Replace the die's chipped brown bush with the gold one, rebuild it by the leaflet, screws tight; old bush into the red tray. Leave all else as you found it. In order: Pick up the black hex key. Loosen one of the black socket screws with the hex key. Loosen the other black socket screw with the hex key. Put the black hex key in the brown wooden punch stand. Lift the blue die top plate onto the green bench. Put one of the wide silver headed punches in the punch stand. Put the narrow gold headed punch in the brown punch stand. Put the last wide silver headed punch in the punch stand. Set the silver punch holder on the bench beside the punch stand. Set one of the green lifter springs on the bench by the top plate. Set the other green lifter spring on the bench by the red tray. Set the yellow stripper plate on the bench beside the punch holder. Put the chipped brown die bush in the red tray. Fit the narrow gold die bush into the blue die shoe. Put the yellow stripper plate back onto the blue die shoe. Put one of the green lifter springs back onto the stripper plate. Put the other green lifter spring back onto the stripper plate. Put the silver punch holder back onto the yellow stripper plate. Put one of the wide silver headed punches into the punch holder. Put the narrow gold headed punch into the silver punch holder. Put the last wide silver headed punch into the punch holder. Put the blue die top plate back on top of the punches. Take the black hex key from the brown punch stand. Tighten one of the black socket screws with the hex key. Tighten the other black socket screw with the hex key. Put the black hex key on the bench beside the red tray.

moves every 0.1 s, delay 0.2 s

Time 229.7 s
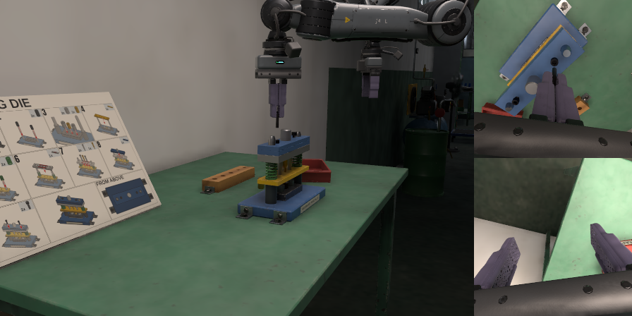C510 R611516655500600500497500400094e639421718 L518520508500600500400500491005e608469512

L500508501497502499500
L500516502495505499500
L500516501495504500500
L500512500497502500500
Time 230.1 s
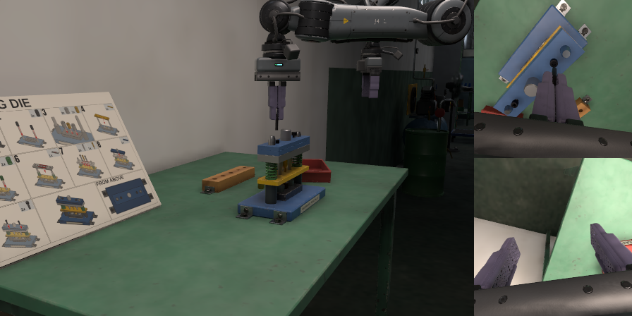C510 R611516655500600500497500400094e639421717 L518522508501600497400500494005e607468511

L500506500499501500500
hold
hold
hold
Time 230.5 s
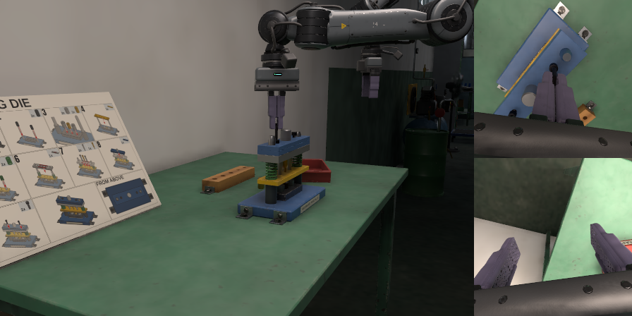C510 R611516655500600500497500400094e639421717 L518527508500600493400500497005e607468509

L501501500
hold
L500502500
L500503500
L500503500
L500503500
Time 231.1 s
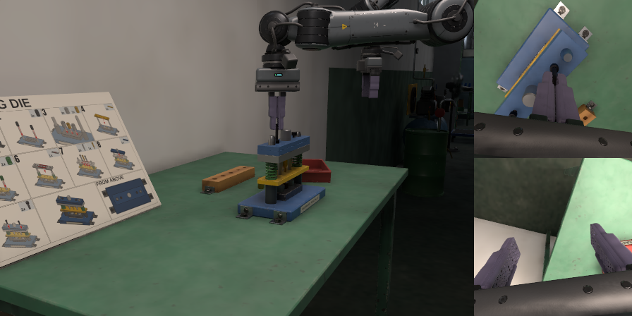C510 R611516655500600500497500400094e639421717 L518527508500600493400500497005e607468509

L500502500
hold
hold
L500502500500500500510
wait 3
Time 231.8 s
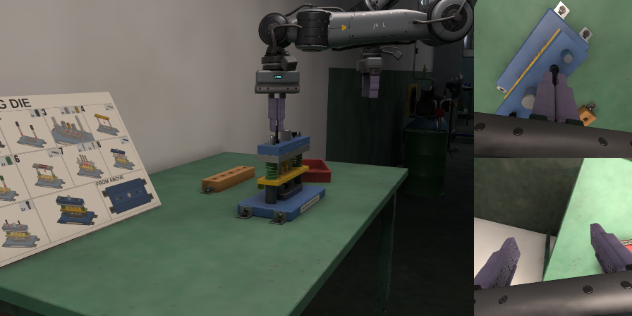C510 R611516655500600500497500400094e639421717 L518528508500600493400500497005e607468509

hold
hold
hold
hold
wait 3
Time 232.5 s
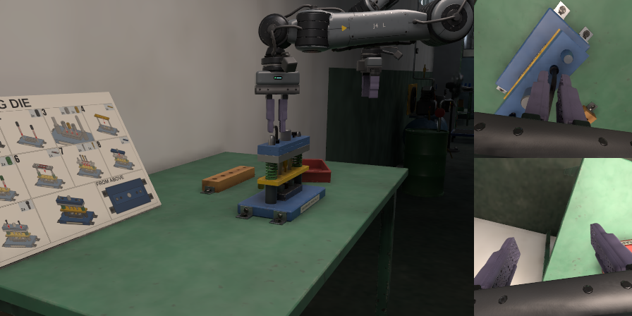C510 R611516655500600500497500400094e639421717 L518529508500600493400500497015e607468509

hold
L500499490504500500500
L501498479507500500485
L503497474
L506497478
L513498491501500500500
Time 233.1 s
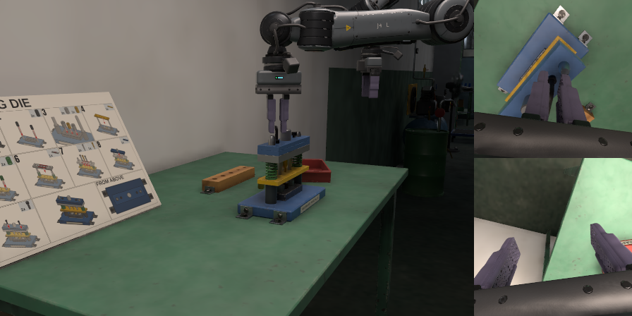C510 R611516655500600500497500400094e639421718 L519528502500600499400500497015e607468508

L518500504
L517501519500501500500
L511500527
L499500531
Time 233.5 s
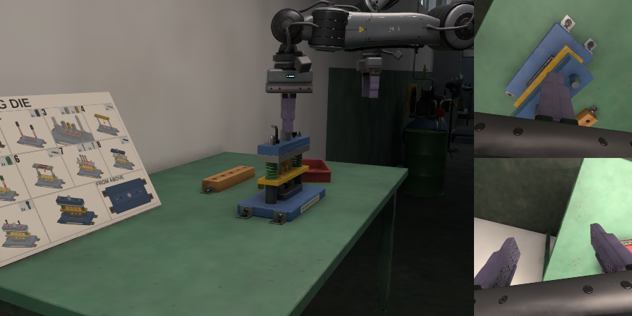C510 R611516655500600500497500400094e639421717 L525527500500600500400500497000e612471509

L487500528
L476499519
L470499508
L470499494
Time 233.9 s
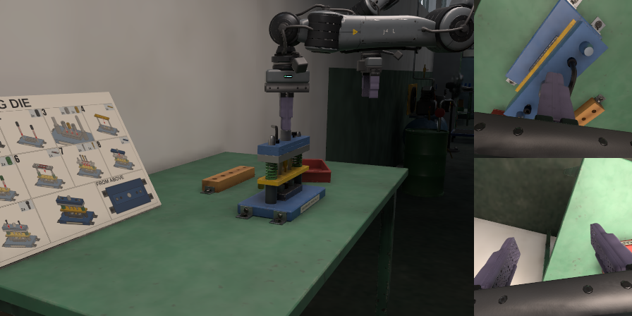C510 R611516655500600500497500400094e639421717 L522527513500600500400500498000e613472513

L473499483500501501500
L485500472
L498500469
L512500472
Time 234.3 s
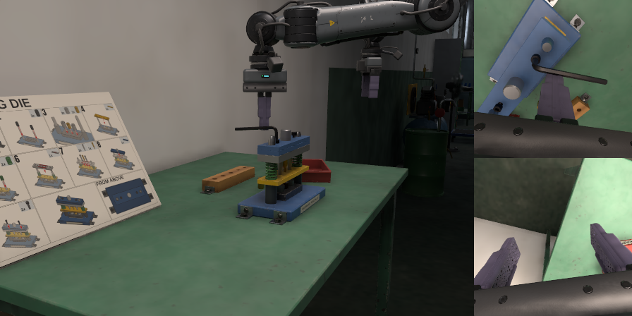C510 R611516655500600500497500400094e639421718 L511527508500600500400500499000e600462510

L523500478
L530501490500501500500
L531501504
L526501517
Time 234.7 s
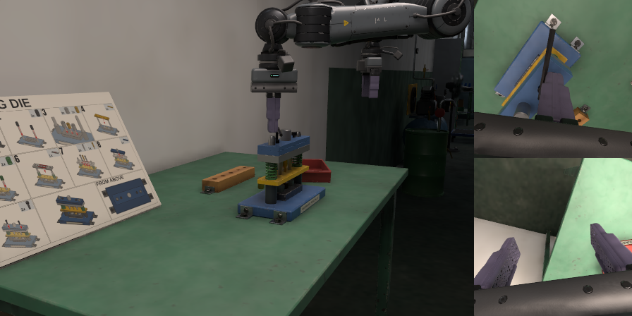C510 R611516655500600500497500400094e639421718 L517527497500600500400500499000e604465505

L517501527
L503500531
L491500530
L478499522
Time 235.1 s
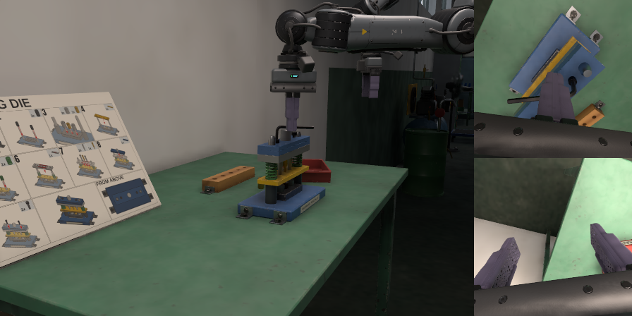C510 R611516655500600500497500400094e639421717 L526527506500600500400500499000e615473511

L471500512
L469499497500501500500
L472499485
L482499475
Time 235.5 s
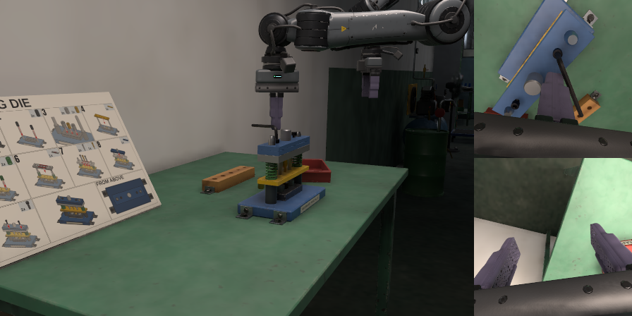C510 R611516655500600500497500400094e639421717 L517527514500600500400500500000e607468512

L494500470
L509501470
L520500475
L528501488500501500500
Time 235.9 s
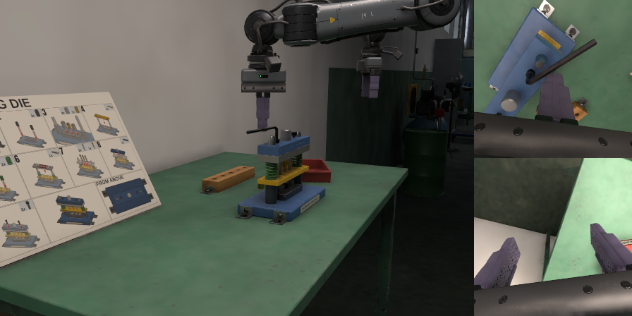C510 R611516655500600500497500400094e639421718 L511527502500600500400500500000e598460506

L531501501
L528501513
L521501523
L507500530
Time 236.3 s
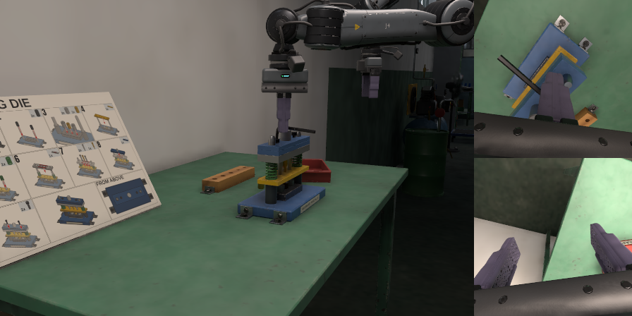C510 R611516655500600500497500400094e639421717 L523527499500600500400500501000e609469507

L497500531
L495500519
hold
hold
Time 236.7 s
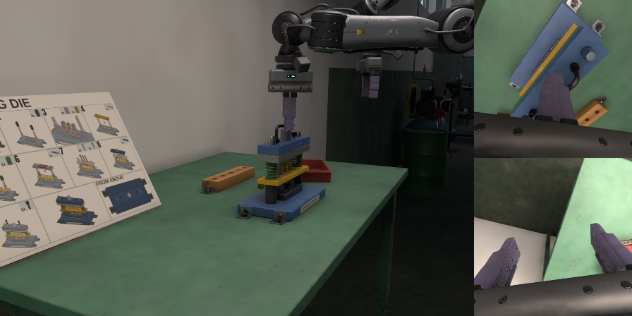C510 R611516655500600500497500400094e639421717 L525527511500600500400500501000e614473512

hold
L497500502
L486500506500501500500
L475499509
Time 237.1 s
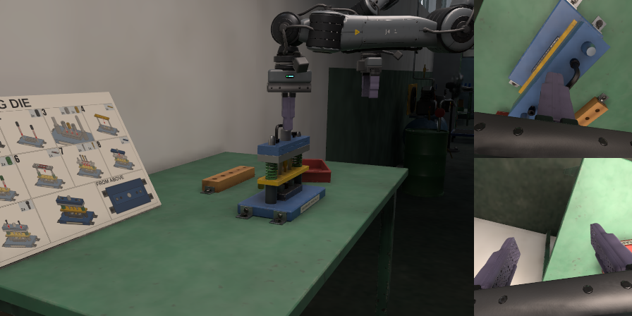C510 R611516655500600500497500400094e639421717 L525527511500600500400500501000e613472513

L469499501
L471499489
L480499477
L490499471e491491488
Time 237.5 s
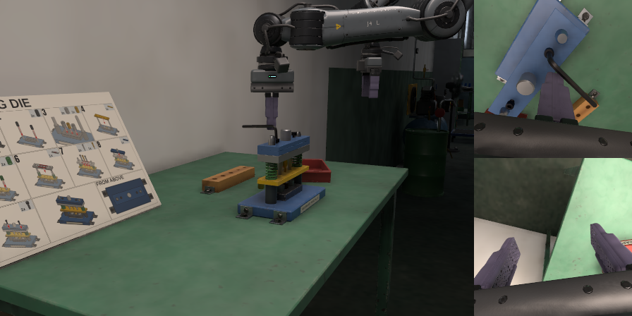C510 R611516655500600500497500400094e639421718 L514528512500600500400500502000e604466511

L504500469
L517500473500501500500
L527501484
L531501497
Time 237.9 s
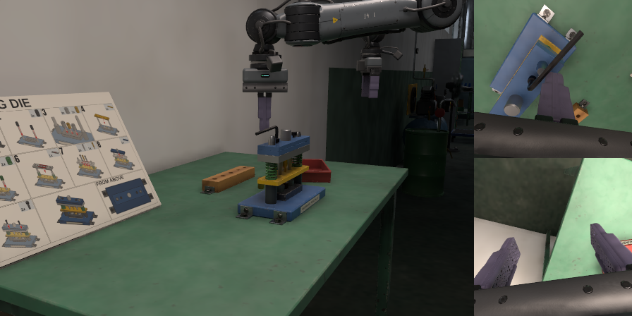C510 R611516655500600500497500400094e639421718 L512527500500600500400500502000e599461506

L530501510
L524501521
L511501529
L498501532500501500500
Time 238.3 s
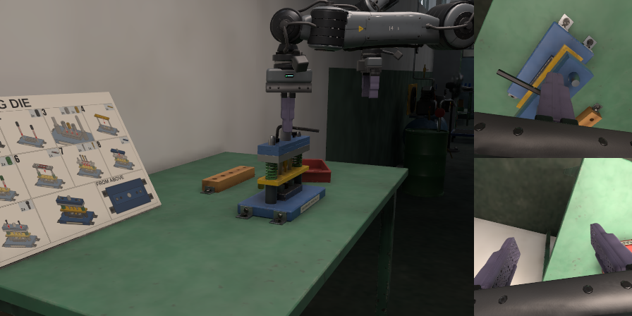C510 R611516655500600500497500400094e639421718 L525527500500600500400500503000e611471508

L484500526
L475500519
L469499505
L469499493
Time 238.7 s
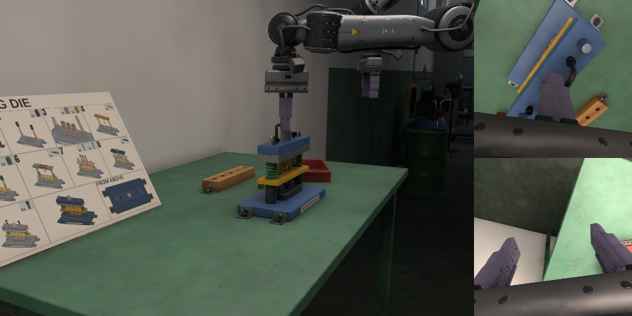C510 R611516655500600500497500400094e639421718 L522528513500600500400500504000e612472512

L476498480
L487499472
L501500469500501500500
L513500471
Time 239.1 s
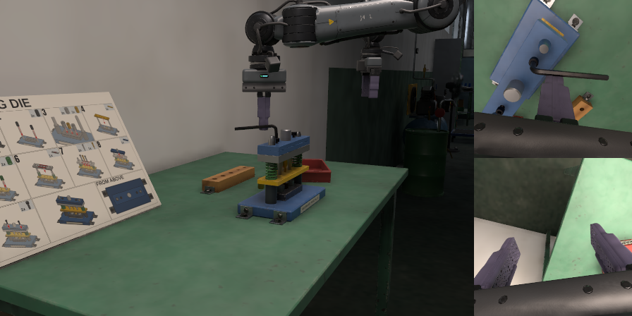C510 R611516655500600500497500400094e639421718 L510527508500600500400500504000e599462509

L524500481
L531501493
L531502507
L526501518
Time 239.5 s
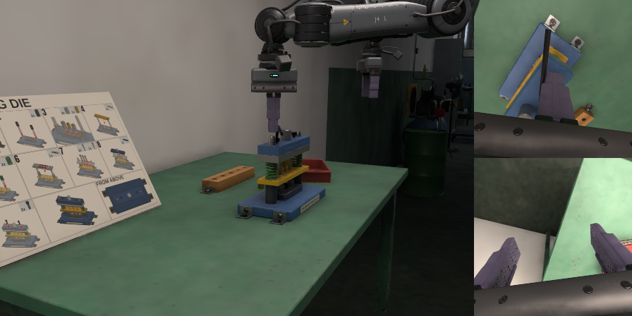C510 R611516655500600500497500400094e639421718 L517527498500600500400500505000e603465505

L514500527500501500500
L502500531
L488500529
L477500522
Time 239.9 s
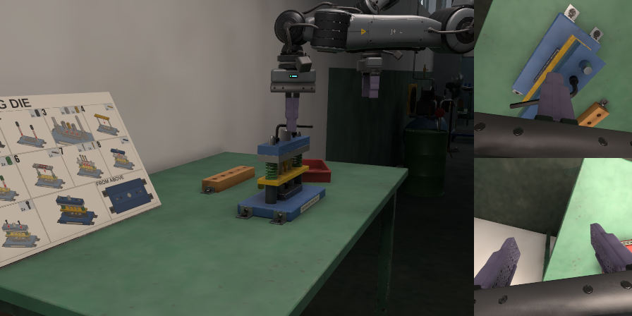C510 R611516655500600500497500400094e639421718 L526527506500600500400500505000e614473511

L470499509
L469499496
L474499483
L483499473
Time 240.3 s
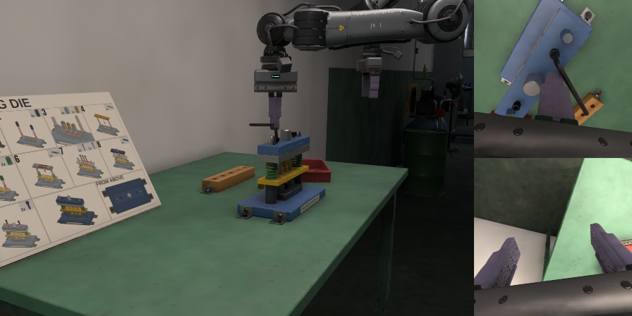C510 R611516655500600500497500400094e639421718 L516527513500600500400500505000e606467511

L497500469500501500500
L510500470
L522501479
L529501488
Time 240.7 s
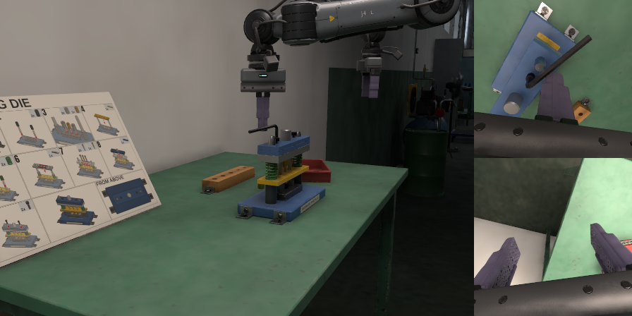C510 R611516655500600500497500400094e639421718 L511527502500600500400500506000e598460505

L530501502
L527501513
L519500519
L510500519500501500500
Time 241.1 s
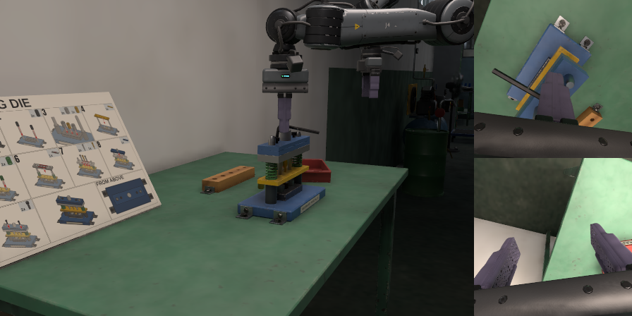C510 R611516655500600500497500400094e639421718 L523527499500600500400500506000e608469506

L503500517
L500500514
L498500511
L497500509
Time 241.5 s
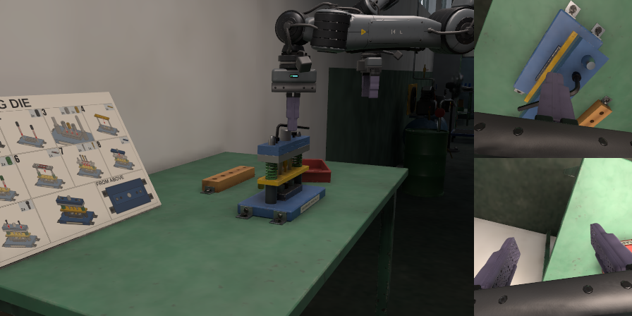C510 R611516655500600500497500400094e639421718 L527527507500600500400500507000e614473511

L497500507
L497500505
hold
hold
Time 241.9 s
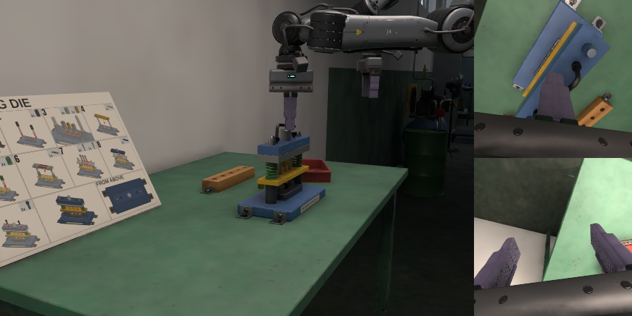C510 R611516655500600500497500400094e639421718 L526527510500600500400500507000e613472512

hold
L500489500
L499478499499503500522
L492478497496513501500
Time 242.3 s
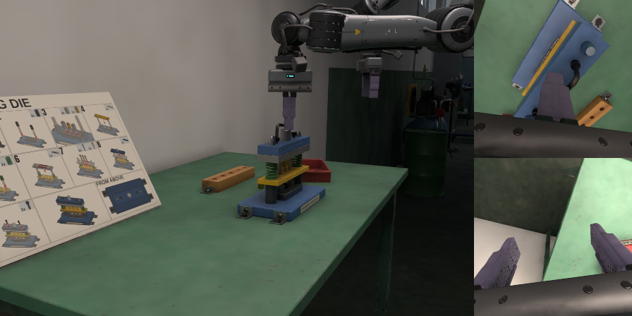C510 R611516655500600500497500400094e639421718 L526527511500600500400500507000e613472512

L487486494493523501500
L487500494492526502500
L489512495493523502500
L495519497496513501500
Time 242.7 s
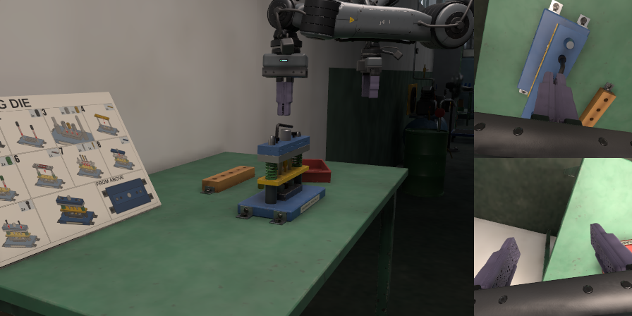C510 R611516655500600500497500400094e639421718 L522519509497600493405500531010e610470512

L498517499499504501478e503501491
L500511500
hold
hold
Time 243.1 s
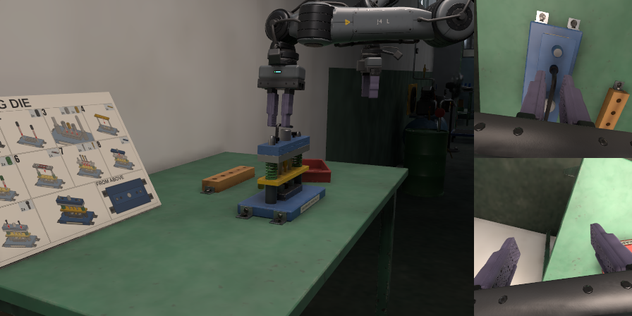C510 R611516655500600500497500400094e639421718 L520526508494599488411500546022e608469506

L500500500
hold
hold
hold
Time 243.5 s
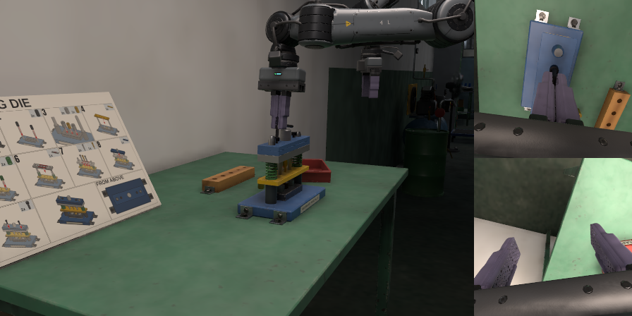C510 R611516655500600500497500400094e639421718 L520527508494599488411500546005e609469505

L499499498506500497500
L499498497512500494500
L499494499509500495500
L500491500
L500493500
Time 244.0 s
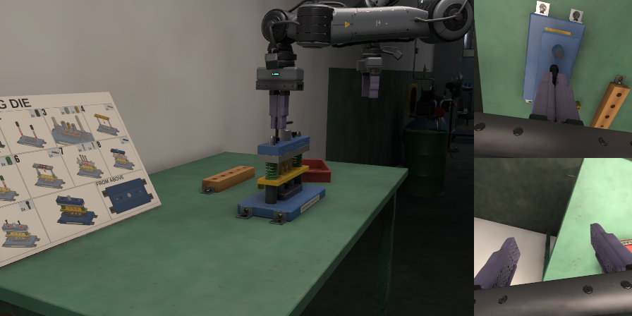C510 R611516655500600500497500400094e639421718 L519526507499600500411500546005e606467508

hold
hold
hold
L500495500
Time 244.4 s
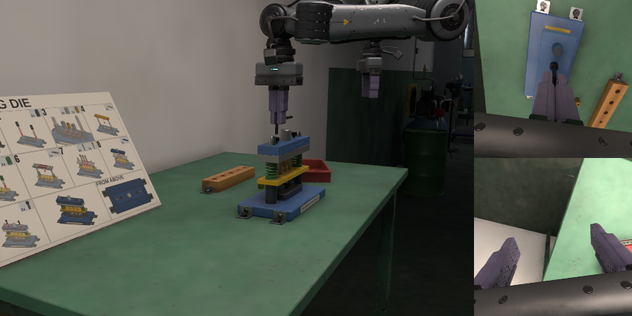C510 R611516655500600500497500400094e639421718 L519524507500600500411500546005e605466509

L500490500
L500492500
hold
hold
hold
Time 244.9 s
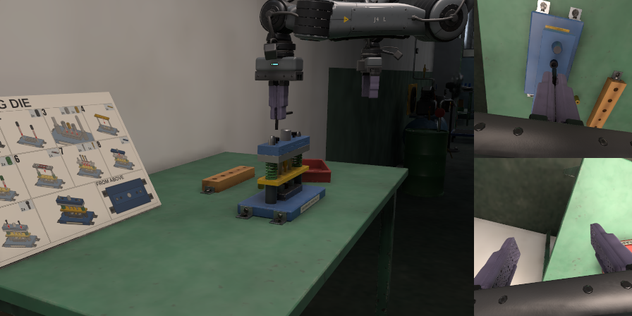C510 R611516655500600500497500400094e639421718 L519521507500600500411500546005e605466510

B502498498
B508491493
B516480486
B525470478
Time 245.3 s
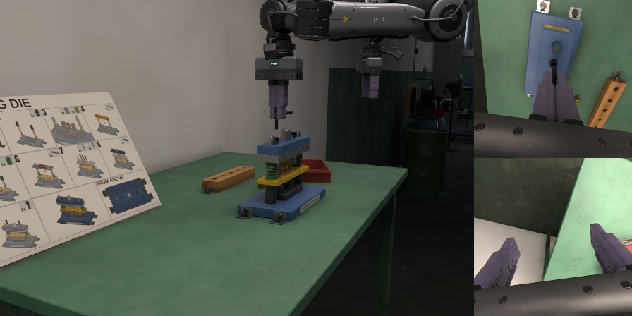C510 R611516656500600500496500400094e639421718 L519521508500600500411500546005e604466511

B531463472
B536457468
B538453466
B539452465
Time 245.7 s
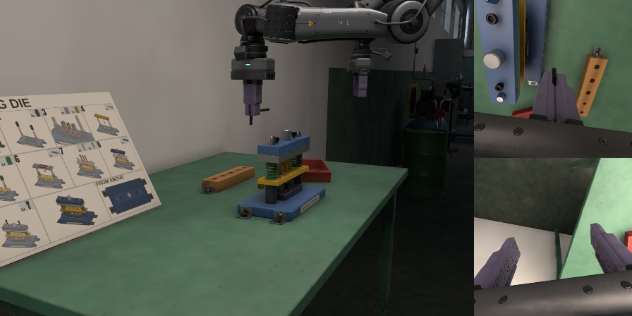C510 R606516674500600500489500401094e639421732 L503521534500600500415500553005e591466527

B537454466
B534458469
B530464473
B523472479
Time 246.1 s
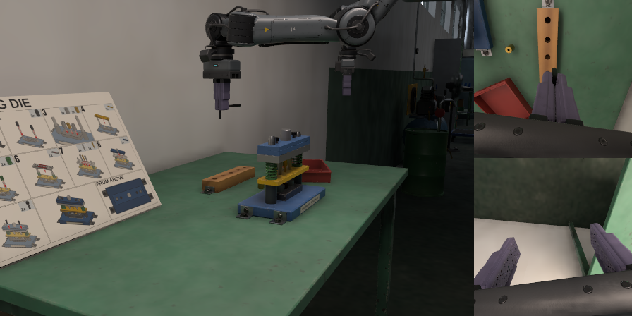C510 R600516702500600500479500402094e640421756 L484521574500600500421500561005e570466557

B515482486
B507492493
hold
hold
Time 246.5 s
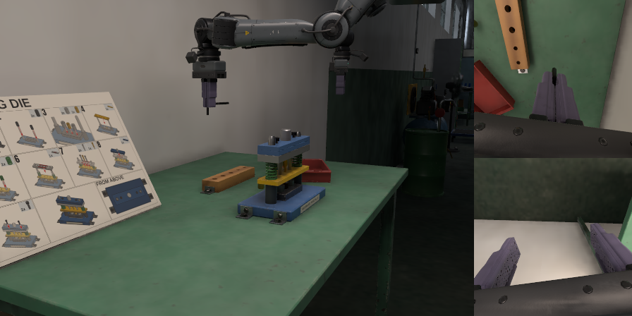C510 R599516718500600500473500404094e642421771 L475521596500600500425500566005e559466577

hold
hold
L500500501
hold
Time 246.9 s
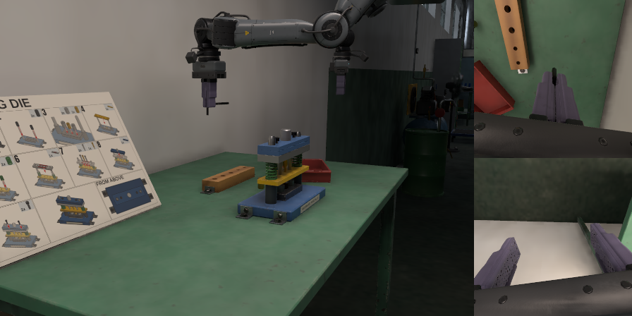C510 R599516717500600500473500404094e642421771 L475521595500600500425500566005e559466578

hold
L515500499
L531501498
L542509498
L542514497
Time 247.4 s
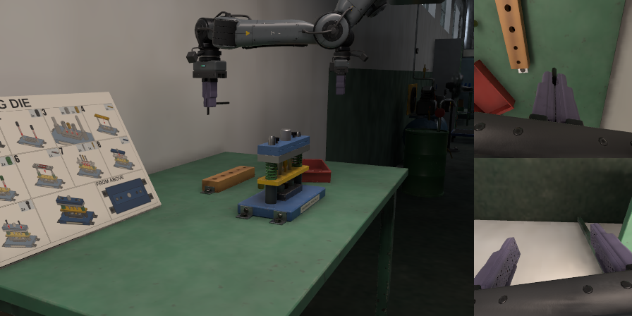C510 R599516717500600500473500404094e642421771 L477520595500600500425500566005e561468579

L538523497
L533532498
L524539498
L515543498
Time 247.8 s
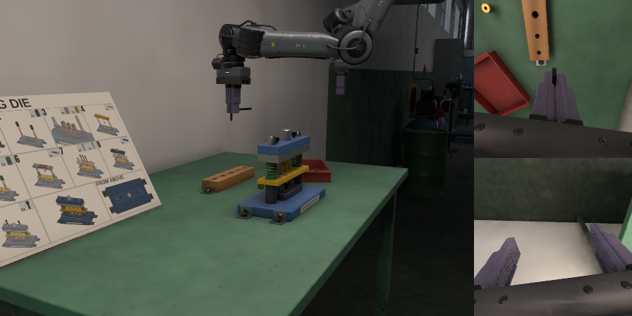C510 R599516717500600500473500404094e642421771 L495527594500600500425500566005e578477582

L507539499
L503531500
L500517500
hold
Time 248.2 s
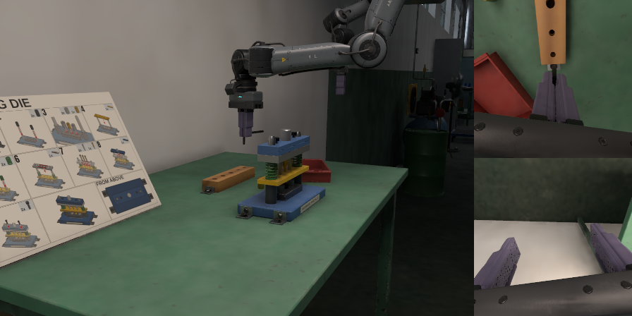C510 R599516717500600500473500404094e642421771 L503544594500600499425501566005e584480571

hold
hold
L500501500
R500505500e500505500 L500505500e501505500
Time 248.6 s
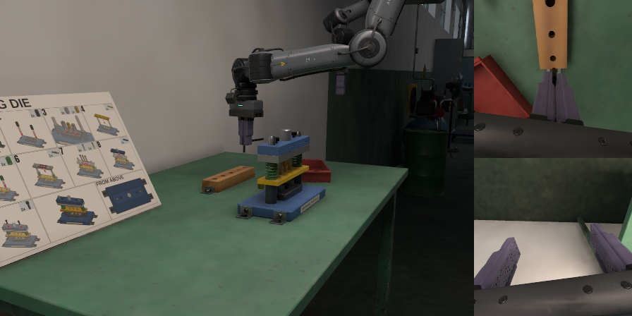C510 R599516717500600500473500404094e642421771 L503549594500600500425500566005e583480568

R500512500e500512500 L500511500e501512501
R500515500e500516500 L501515500e501516501
R500512500e500513500 L500512500e500514500
R500506500 L499506500e500507500
